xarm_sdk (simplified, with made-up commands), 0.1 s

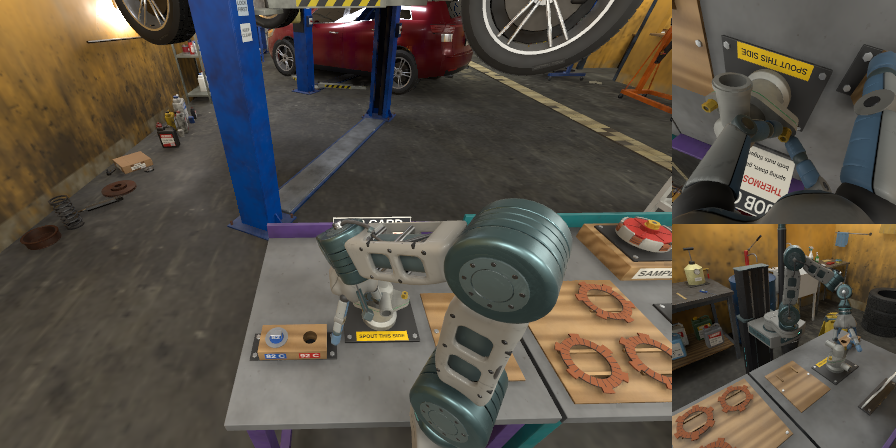R 507 83 964, 32 -19 -93, 52 86 0, 12, tips 0 -16 157, 124 0 138, 0 16 158, -124 0 138. Base. Camera 26 160 1558, 79 -3 -61, -4 -100 0
arm.set_servo_cartesian([507.2, 82.6, 964.3, 180.0, 22.1, 148.9])
arm.set_gripper_position(66)
arm.move_thumb(0.0, -15.7, 157.2)
arm.move_index(124.0, 0.0, 138.1)
arm.move_middle(0.0, 15.8, 158.0)
arm.move_ring(-124.2, 0.0, 138.0)
base.move(0.0, 0.0, 0.0)

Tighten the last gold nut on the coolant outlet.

arm.set_servo_cartesian([508.0, 82.1, 963.3, 180.1, 21.0, 143.5])
arm.set_gripper_position(0)
arm.move_thumb(0.0, -5.7, 152.2)
arm.move_index(117.0, 0.0, 144.1)
arm.move_middle(0.0, -0.2, 149.0)
arm.move_ring(-119.2, 0.0, 142.0)
